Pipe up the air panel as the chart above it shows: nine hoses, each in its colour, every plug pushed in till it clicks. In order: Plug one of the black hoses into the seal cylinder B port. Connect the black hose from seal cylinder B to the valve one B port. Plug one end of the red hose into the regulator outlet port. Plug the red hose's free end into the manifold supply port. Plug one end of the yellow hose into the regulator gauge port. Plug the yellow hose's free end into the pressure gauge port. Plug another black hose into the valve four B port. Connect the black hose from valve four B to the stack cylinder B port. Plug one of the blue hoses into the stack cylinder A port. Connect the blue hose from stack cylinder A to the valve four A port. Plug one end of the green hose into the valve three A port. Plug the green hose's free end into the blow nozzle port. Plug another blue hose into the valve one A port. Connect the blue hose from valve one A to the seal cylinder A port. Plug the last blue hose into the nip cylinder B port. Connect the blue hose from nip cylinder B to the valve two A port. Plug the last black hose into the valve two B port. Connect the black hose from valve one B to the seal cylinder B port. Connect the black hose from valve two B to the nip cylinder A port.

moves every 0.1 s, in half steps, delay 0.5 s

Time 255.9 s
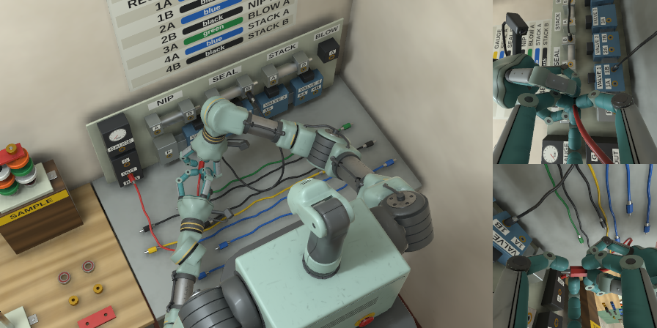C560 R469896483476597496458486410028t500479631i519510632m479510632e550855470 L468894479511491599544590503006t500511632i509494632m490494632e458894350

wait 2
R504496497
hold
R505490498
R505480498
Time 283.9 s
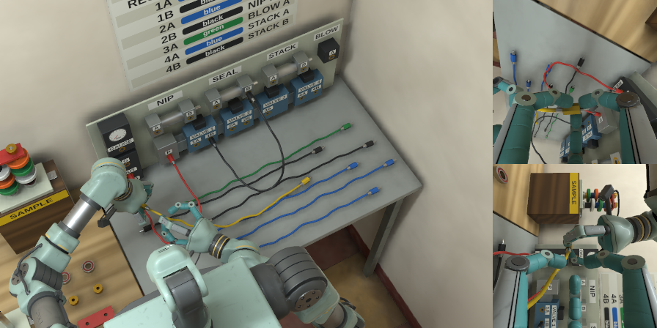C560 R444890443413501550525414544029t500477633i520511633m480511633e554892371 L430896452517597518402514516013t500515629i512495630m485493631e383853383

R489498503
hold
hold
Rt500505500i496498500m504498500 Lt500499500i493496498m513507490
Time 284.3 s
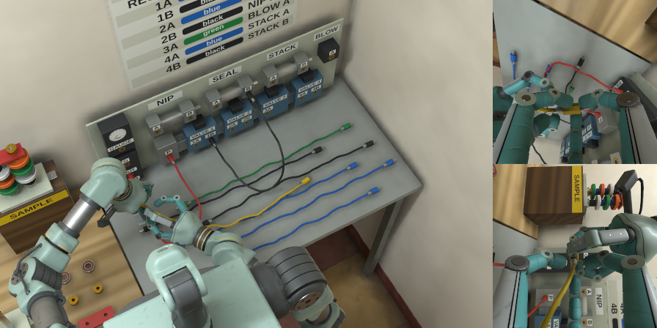C560 R435893449414501550525414545029t500477633i520511633m480511633e543895377 L430896452517597518402514516013t500515629i512495630m485493631e383853383

hold
Rt500505500i496498500m504498500
Rt500504500i496497500m504497500
Rt500504500i496497500m504497500
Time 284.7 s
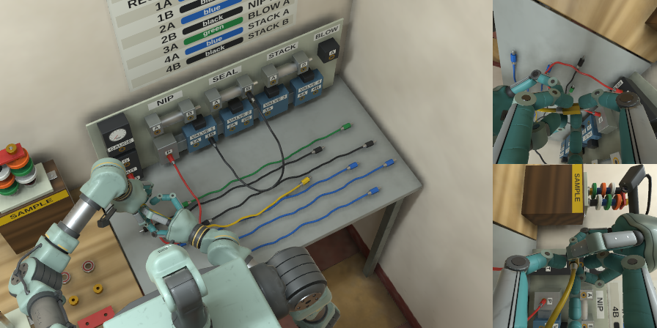C560 R433893451414502550525414545029t500477633i520511633m480511633e540895378 L430896452517597518402514516013t500515629i512495630m485493631e383853383

Rt500504500i496497500m504497500
Rt500504500i495498500m505498500 Li494496498
Rt500504500i495498500m505498500
Rt500505500i495498500m505498500
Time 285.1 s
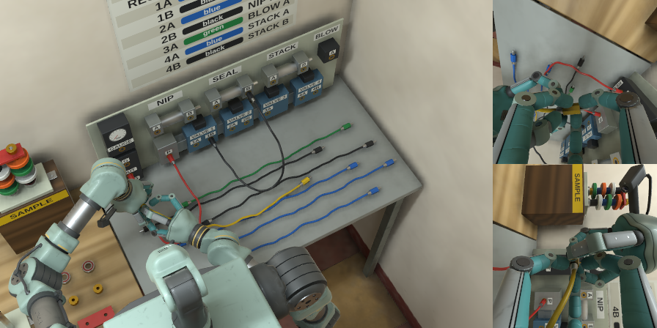C560 R433893451414502550525414545020t500483633i516509633m484509633e540895379 L430896452517597518402514516013t500515630i512495630m485493631e383853383

Rt500500499i495497500m500500499
Rt500503498i496497497m504497497
Rt500509492i489493489m513492489
Rt500514491i484491486m517490486
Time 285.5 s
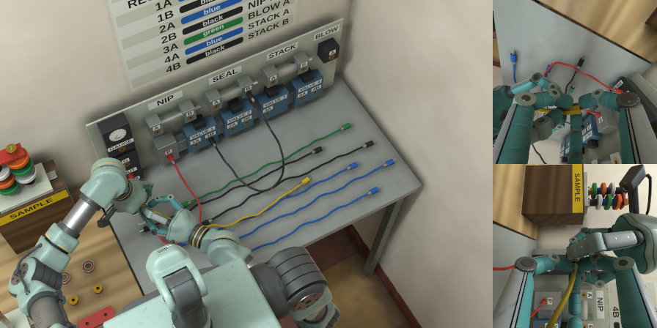C560 R433893451414502550525414545010t500487633i511506633m489506633e540895379 L430896452517597518402514516013t500515630i512495630m485493631e383853383

hold
Lt500497498i492502495m512505494
Ri485491486
Rm517490486 Lm512505493
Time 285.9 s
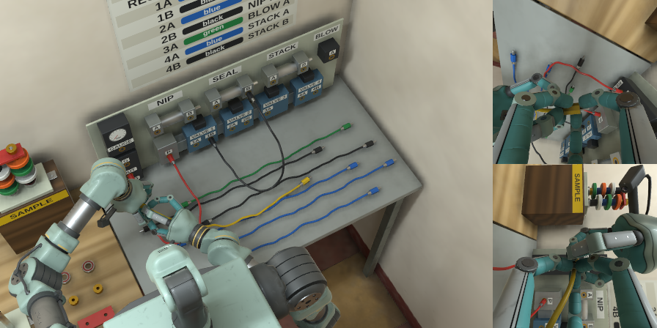C560 R433893450414502550525414545006t500488633i508505633m490506633e541895378 L430896452517597518402514516014t500515630i512495630m485493631e383853383

hold
hold
hold
Lt500498499i495500497m510504495
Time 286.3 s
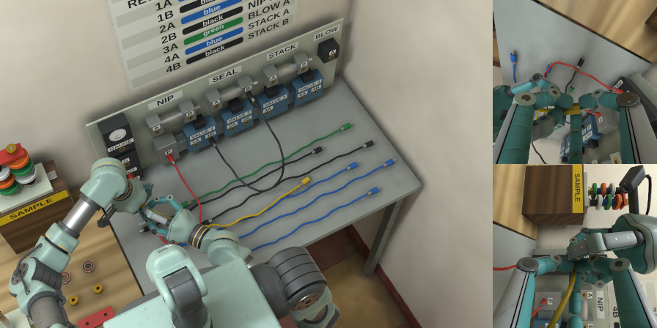C560 R433893450413502550525414545005t500489633i508505633m490506633e540895378 L430896452517597518402514516013t500515630i512496630m485493631e383853383

Lt500499499i498500499m504502498
Lt500501500i501500500m499500500
Lt500502500i502499500m498499500
Lt500504500i503498500m498498500
Lt500505500i504497500m497498500
Lt500512502i510492502m492494500
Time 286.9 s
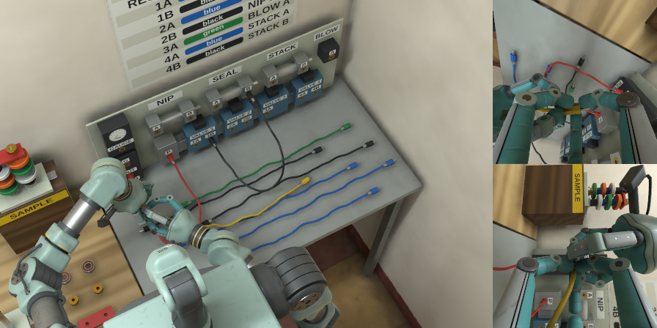C560 R433893450414502550525414545005t500489633i508505633m490506633e540895378 L430896452517597518402514516013t500515630i512496629m484493631e383853383

Li510492502
Lt500507502i508493502m495496500
hold
Li502498501m500499501
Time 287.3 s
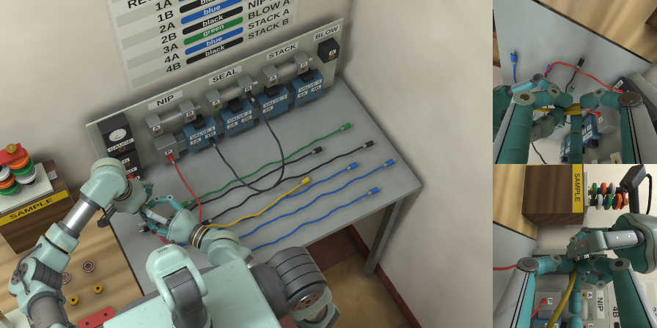C560 R433893451414502550525414545005t500489633i508505633m490506633e540895378 L430896452517597518402514516019t500518630i514495630m482492632e383853383

Li501498501
Li501498501
hold
L500496496i501497501
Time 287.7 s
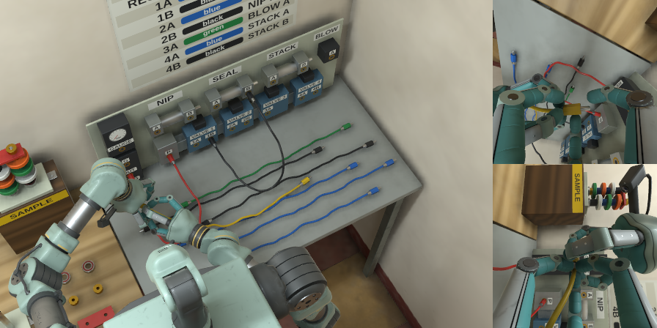C560 R433893451414502550525414545005t500489633i508505633m490506633e540895379 L430896452517597518402514516039t500528632i524488632m475487632e383853383

hold
L500494496
L500484496
L497472494i500498501
L492454489
L489442487i500501500
Re500498509 L490450488501498498500
Re507496517
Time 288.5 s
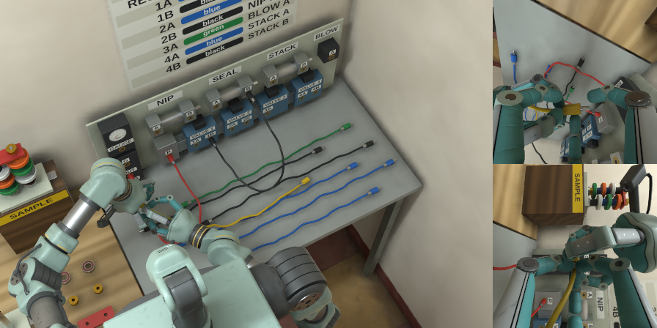C560 R433893451413502550525414545005t500489633i508505633m490506633e541895379 L429896452517597518402514516041t500529632i525486633m475486633e383853383

Re512494524
Re515492528 L499494497500500500500
Re515492528
Re513492527
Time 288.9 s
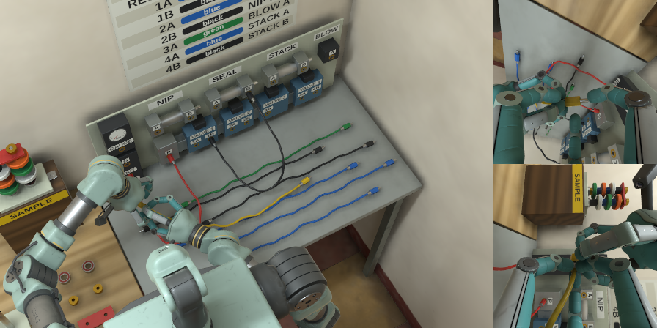C560 R433893451413502550525414545005t500489633i508505633m490506633e540895379 L429890451517597518402514516042t500529632i525484633m475486633e381850384

Re511492526 L502498496
Re509492525
Re509492525
Re509492525
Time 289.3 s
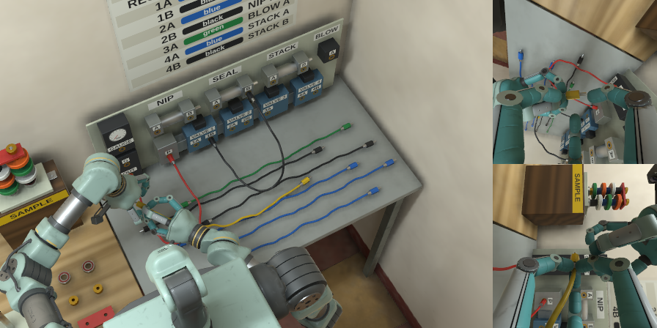C560 R433893450414502550525414545005t500489633i508505633m490506633e542895381 L428887450517597518402515515042t500529632i526485633m475486633e379848384

Re508492527
Re508492527
Re509490530
Re509490530
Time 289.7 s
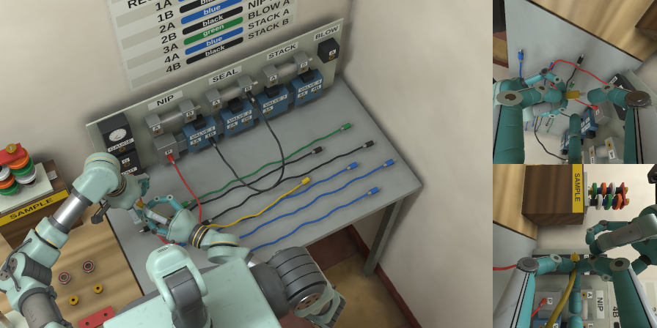C560 R433893451414502550525414545005t500489633i508505633m490506633e545893384 L428886450517597518402514515042t500529632i526485633m475486633e379847384

Re509488534
R499496497e510486537
Re512482542
Re513478549
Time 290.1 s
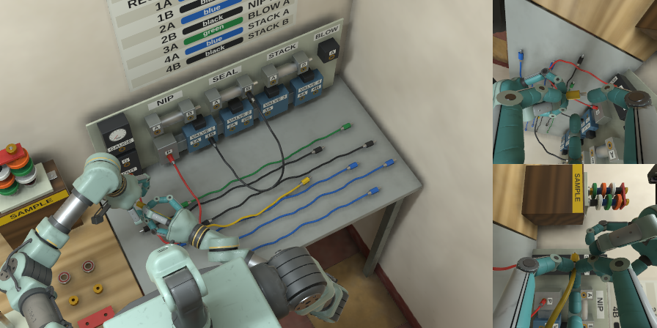C560 R433893451414502550525414545005t500489633i508505633m490506633e546892388 L428887450517597518402514516042t500529632i526485633m475486633e379847384

Re513474557
Re513470566 L499498497
Re513464574
R499498497502502501500e507464573 L497494496501498498500
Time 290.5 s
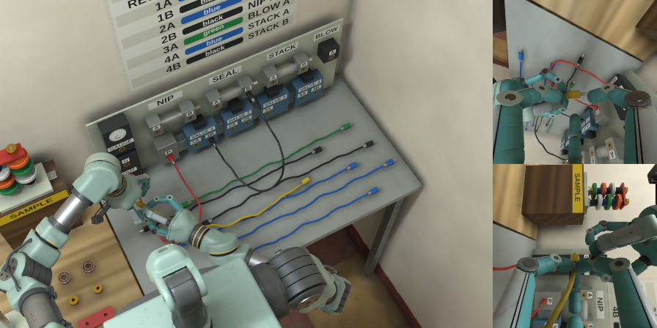C560 R433893451414502550524414545005t500489633i508505633m490506633e548891392 L428887450517597518402514516042t500529632i526485633m475486633e379847384

R494500499503504504500e493480544 L490482488503492495500
R489504499506508505500e478506504 L482472482505486491500
R478512500512516511500e454534463 L475478474507476486500e466516462
R467520499518522514500e432550440 L470492471510468480500e465534446
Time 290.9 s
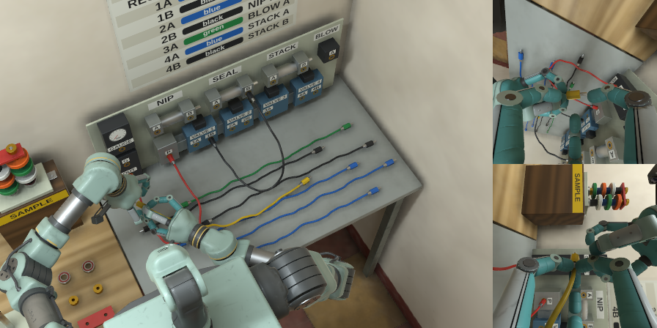C560 R433893451414502550524414545005t500489633i508505633m490506633e551887400 L428886450517597518402514516042t500529632i526485633m475486633e379847384

R458528498522530518500e408552434 L467506467511460474500e465552432
R453530500526534520500 L467514469512458472500
R453532500526536523500 L467516469512456472500
R455526499523534521500 L468518470514456473500
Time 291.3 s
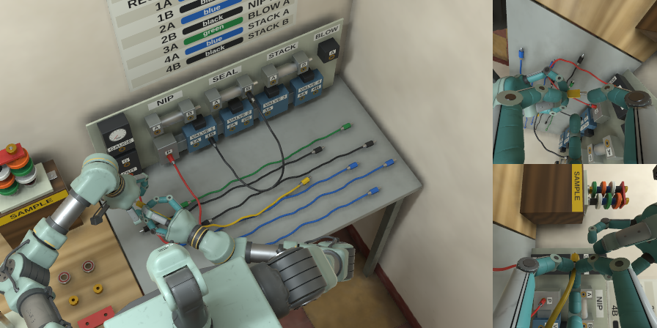C560 R433893451415500552527414543005t500489633i508505633m490506633e551883408 L427885450518596520402516513042t500529632i526485633m475486633e377847383

R466518496514526516500 L468518470514456473500
R480508494506516510500 L472516472513460475500
L482510479509472482500
hold
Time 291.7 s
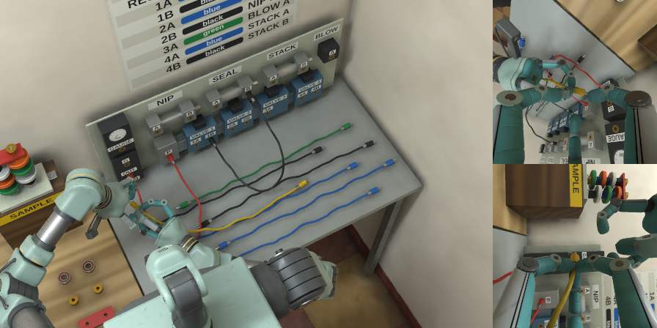C560 R427897452423487563539413529005t500489633i508505633m490506633e539891398 L422885445525592529404528495042t500529632i526485633m475486633e371853373

hold
hold
hold
L501498498
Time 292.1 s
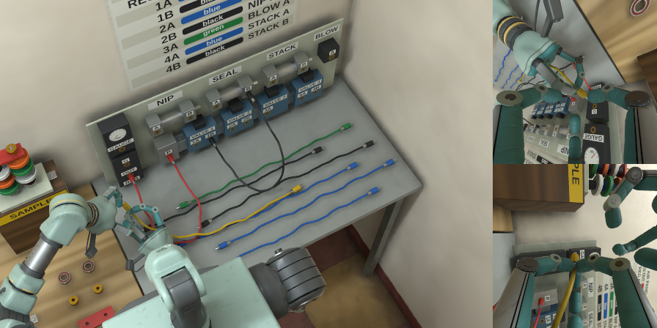C560 R421901452436473572551415513005t500489633i508505633m490506633e524894392 L417888441530585542413543475042t500529632i526485633m475486633e367862360

hold
hold
R505496498
hold
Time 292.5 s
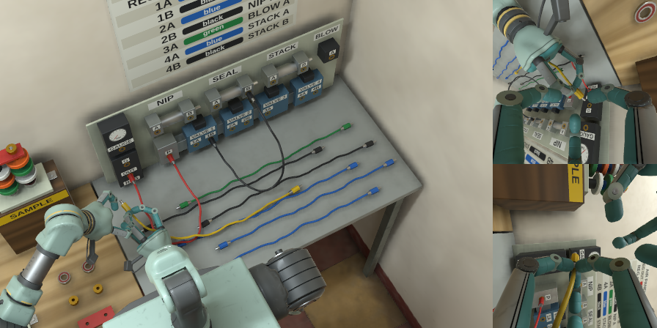C560 R421901452437472573552416513005t500489633i508505633m490506633e523895392 L416888440530583546417547470042t500529632i526485633m475486633e367864356

R504498500
hold
hold
hold
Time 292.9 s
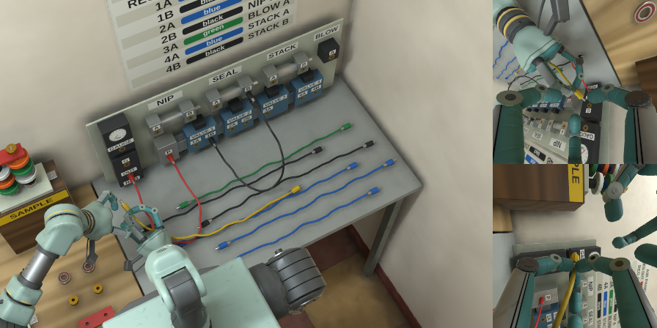C560 R421901452437472573552416513005t500489633i508505633m490506633e523895392 L416888440530583546417547471042t500529632i526485633m475486633e367864356

hold
hold
Re498496512
Re500492527
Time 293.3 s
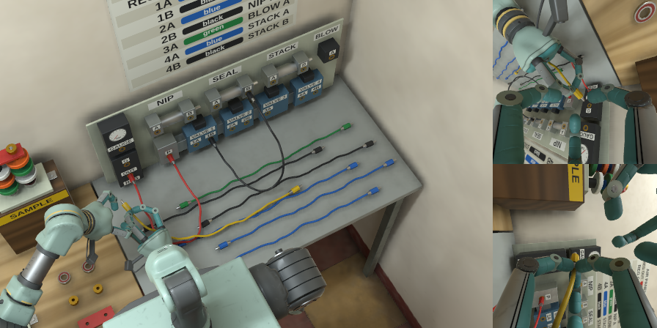C560 R421901452437472573552416513005t500489633i508505632m490506633e523895392 L416888440530583546417547471042t500529632i526485633m475486633e367864356

Re501488541
Re500484547
R499498497499504502500e490488536
R496504495498514504500e470498505 L503496499
R492508494493522505500 L500498496502494496500
R492508494484530505500e448512462 L491504486506480489500
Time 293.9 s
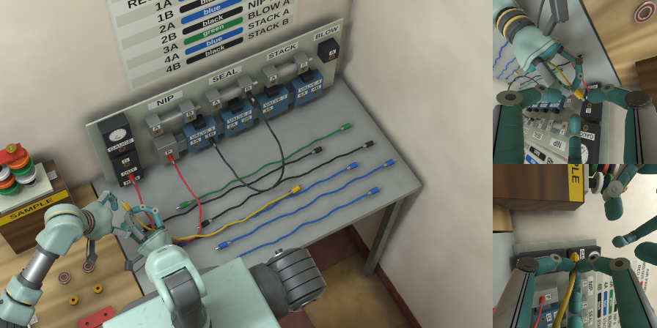C560 R421901452437472573552416513005t500489633i508505632m490506633e523894393 L416888440530583546417547471042t500529632i526485633m475486633e367864356

R498508504476530503500e459508467 L480512478510468480500
R509510523473528495500e473504483 L472516472513460475500
R516514551473520486500 L471518469514458473500
R521520581477512479500 L473518470512456472500e520552414
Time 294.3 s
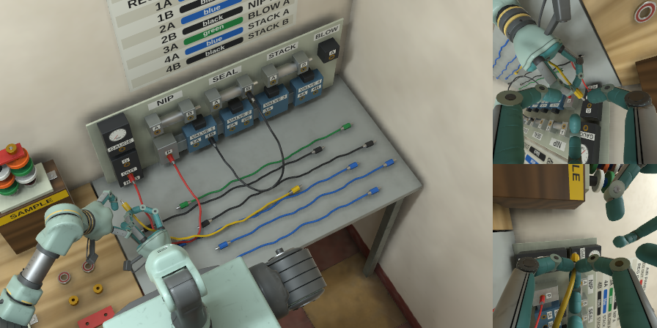C560 R421901452440472575553416511005t500489633i508505632m490506633e523892399 L416888440530583546417547470042t500529632i526485633m475486633e367864356

R521520603482504475500 L474518473511456474500
R512518610487500477500 L474518473511456474500
R500512604491498482500 L472518472513456475500
R489506587495498488500 L473518470514456473500
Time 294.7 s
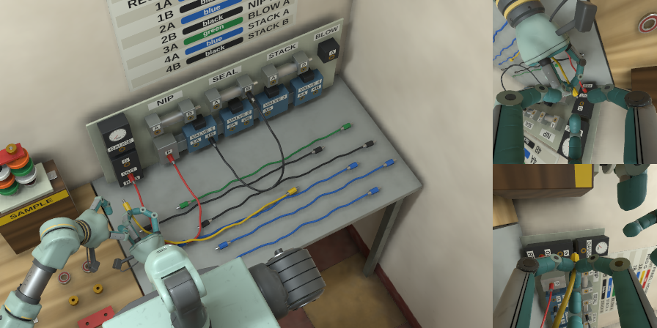C560 R421903454453481586555418513005t500489633i508505632m490506633e516894393 L413890438530578555428556460042t500528632i526485633m475486633e367869348

R484500566497498494500 L473516470514456473500
R483498545 L473516470514456473500
R487496529 L473516470514456473500
L475518471514456473500e573540430
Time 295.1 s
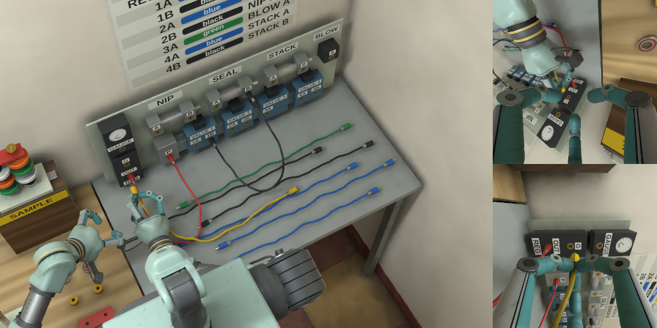C560 R424908469454496589545413519005t500489634i508505632m490506633e517892399 L408893434526570567448569449042t500528632i526485633m475486633e370877334

L475518471514456473500
L475518471513456475500
L475518471513456475500
L474518473513456475500
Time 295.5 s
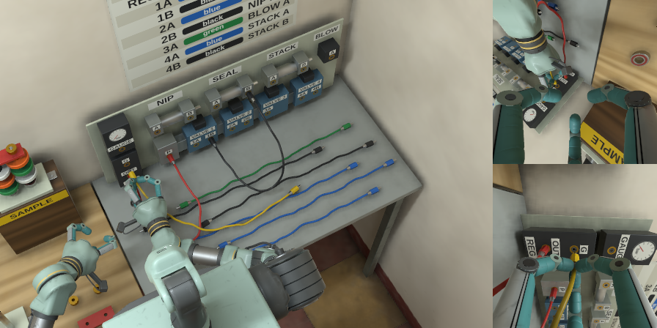C560 R421908480453499588542412521005t500489634i508505632m490506633e513889407 L403896429518561577472579445042t500528632i526485633m475486633e376883321

L474518473514456473500
L474518473514456473500
L475516474513458475500
L477514475512460477500
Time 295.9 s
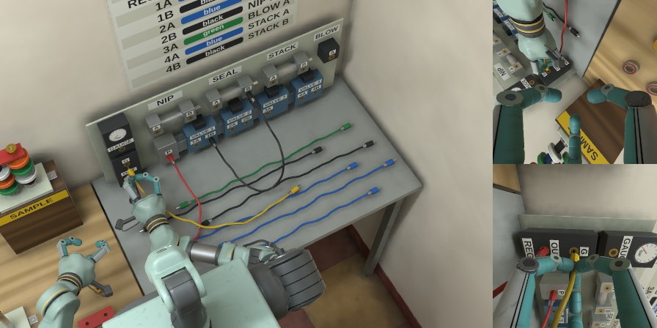C560 R420908482453500588542412521005t500489634i508505632m490506633e512888408 L398899425507553584498585447042t500528632i526485633m475486633e388889310

L480512478510464480500
L484510483508472484500
L490508488506482489500
hold
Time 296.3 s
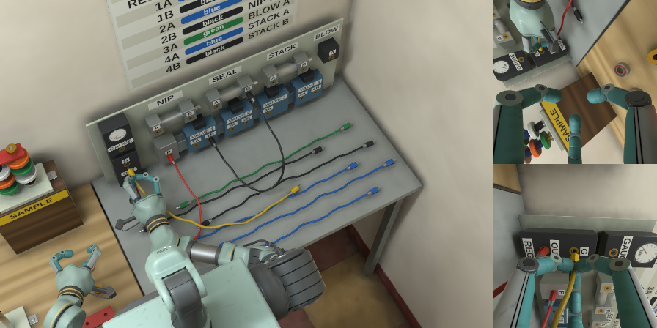C560 R420908482453500588541412522005t500489634i508505632m490506633e511888408 L393902421494547588523587456042t500528632i526485633m475486633e402893302

hold
hold
hold
hold
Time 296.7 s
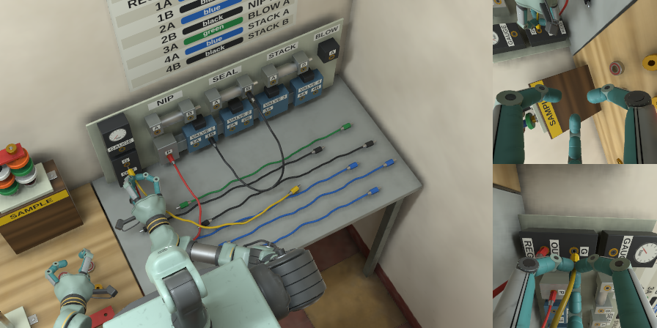C560 R420908482453500588542412522005t500489634i508505632m490506633e511888408 L389904418482543588540585466042t500528632i526485633m475486633e416896300

hold
L503496499
L504496500
hold
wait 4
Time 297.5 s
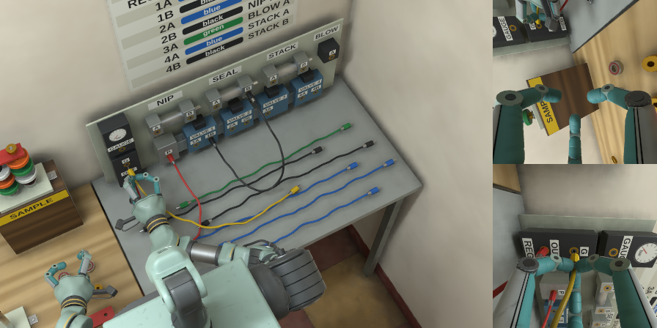C560 R420908482453500588542412522005t500489634i508505632m490506633e511888408 L389905417481543588542585468042t500528632i526485633m475486633e419896299

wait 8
R500498500498500499500
R499498502496504498500
R497500505495504497500
R496498507
R495498509
R495496509
R495496509
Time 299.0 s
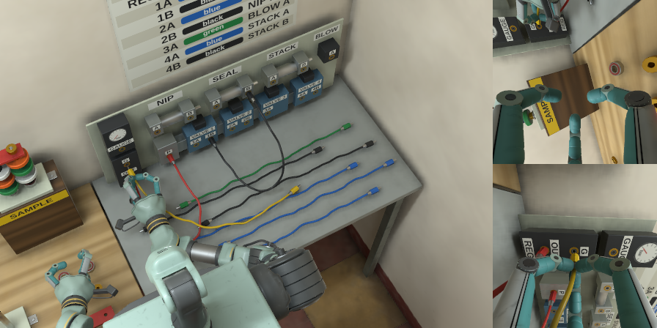C560 R420908482453500588541412522005t500489634i508505632m490506633e511888408 L389905418481543588542585468042t500528632i526485633m475486633e419896300

R496496507
R497498505
hold
Rt500515489i483490485m519489484
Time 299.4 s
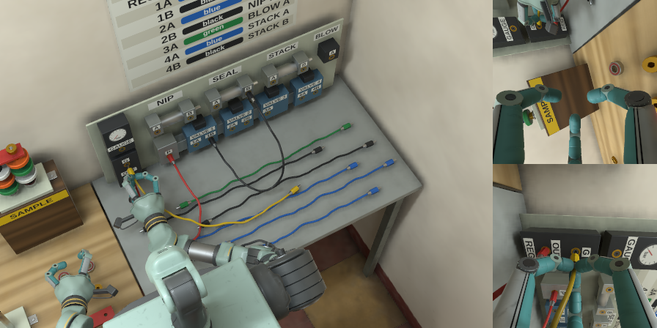C560 R420909483455502589541412523005t500489634i508505632m490506633e510887408 L389905418481543588542585468042t500528632i526485633m475486633e419896300

Rt500516487i481489483m521488481
Rt500517486i479488481m522487479
hold
hold
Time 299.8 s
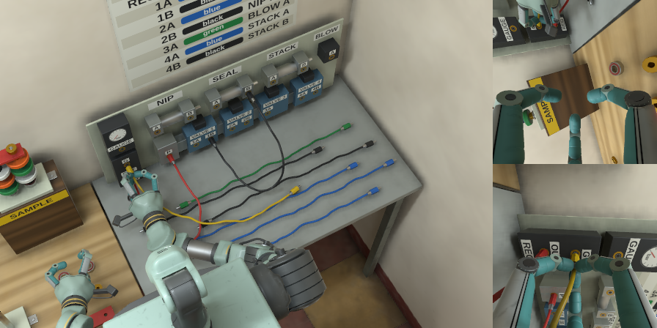C560 R419909484455502589541412523005t500489634i508505632m490506633e509887409 L389905418481543588542585468042t500528632i526485633m475486633e419896300

hold
R499496506
R496494512
R493492519
R490492524e483486520
